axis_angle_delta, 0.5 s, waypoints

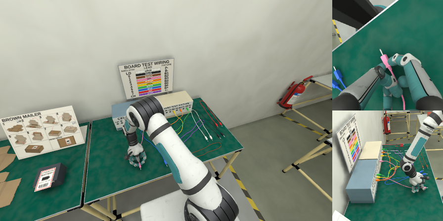R 456 199 874, -50 -4 -87, 86 6 -50, 39, tips 0 28 100, 12 -2 144, 16 22 109, -16 22 108, -11 -2 144. Base. Camera 22 162 1731, 69 -24 -68, -32 -95 0

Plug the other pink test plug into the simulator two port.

position: 3.3 0.4 7.5; rotation: 0.07 -0.21 0.97 25.0; gripper: 3.9; thumb: 0.0 0.1 0.0; index: -1.2 0.1 -0.7; middle: 0.0 0.0 0.0; ring: 0.0 0.0 0.0; little: 1.2 0.2 -0.7
